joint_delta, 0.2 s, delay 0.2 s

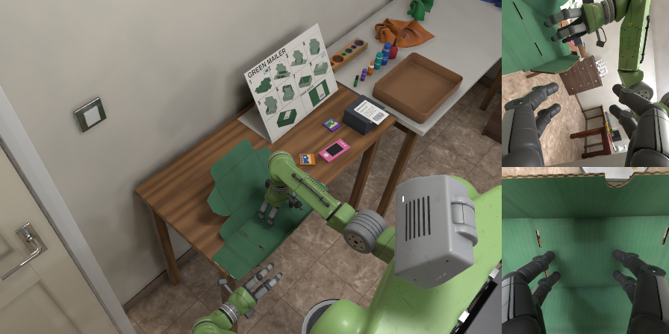R joints -2 -7 77 34 48 -131 -42, 536 -178 807, 0 0 -100, -4 100 0, 85, tips 19 -53 146, 18 49 147, -18 53 147, -18 -49 147. L joints 16 -33 61 56 135 -134 111, 385 34 856, -1 -100 -4, -36 -4 93, 81, tips 18 48 147, 18 -48 147, -18 -47 147, -18 48 147. Torso joints 625. Base. Camera -2 523 2182, 42 -45 -79, -72 -69 0

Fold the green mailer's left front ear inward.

R503506460509475538473504t500500500i500504500m500500500r500497500 L503561472507456505372501t500500500i500500500m500500500r500500500 B500500500
